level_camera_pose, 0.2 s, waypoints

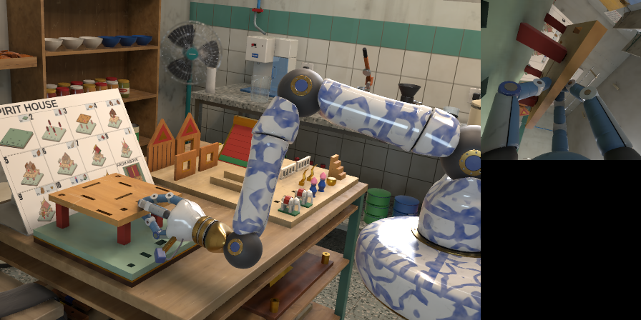R -166 443 1034, -83 -8 55, 6 -100 -6, 7, tips 0 -25 143, 5 -1 146, -5 -1 146. Base. Camera 555, 2 30 95, 100 -8 0
R458611509417492555506400494007t500500500i500500500m500500500 B500500500

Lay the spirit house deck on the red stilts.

R458612509417493555505400495032t500521490i465484466m536482465
